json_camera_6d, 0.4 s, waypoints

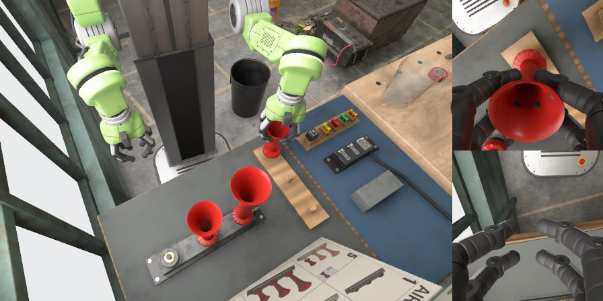R -237 0 679, -3 50 87, 93 -30 20, 17, tips 18 -17 146, 18 17 146, -18 16 146, -18 -16 146. L 137 -45 704, -3 51 86, 99 11 -3, 11, tips 19 13 145, 18 -14 145, -18 -15 145, -18 14 145. Base. Camera 715, 3 -50 -86
{"right": {"position": [-0.237, 0.000, 0.679], "rotation": [-0.360, -0.813, 0.459, 0.933, -0.299, 0.201], "gripper": 0.017, "thumb": [0.018, -0.017, 0.146], "index": [0.018, 0.017, 0.146], "middle": [-0.018, 0.016, 0.146], "ring": [-0.018, -0.016, 0.146]}, "left": {"position": [0.137, -0.045, 0.704], "rotation": [0.105, -0.855, 0.507, 0.994, 0.105, -0.028], "gripper": 0.011, "thumb": [0.019, 0.013, 0.145], "index": [0.018, -0.014, 0.145], "middle": [-0.018, -0.015, 0.145], "ring": [-0.018, 0.014, 0.145]}, "base": [0.000, 0.000, 0.000]}

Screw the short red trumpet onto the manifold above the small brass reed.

{"right": {"position": [-0.237, 0.000, 0.679], "rotation": [-0.360, -0.813, 0.459, 0.933, -0.299, 0.201], "gripper": 0.017, "thumb": [0.018, -0.016, 0.147], "index": [0.018, 0.017, 0.146], "middle": [-0.018, 0.016, 0.146], "ring": [-0.018, -0.016, 0.146]}, "left": {"position": [0.104, -0.044, 0.667], "rotation": [-0.085, -0.862, 0.500, 0.996, -0.060, 0.065], "gripper": 0.000, "thumb": [0.019, 0.002, 0.140], "index": [0.018, 0.005, 0.137], "middle": [-0.018, 0.005, 0.137], "ring": [-0.018, -0.004, 0.137]}, "base": [0.000, 0.000, 0.000]}
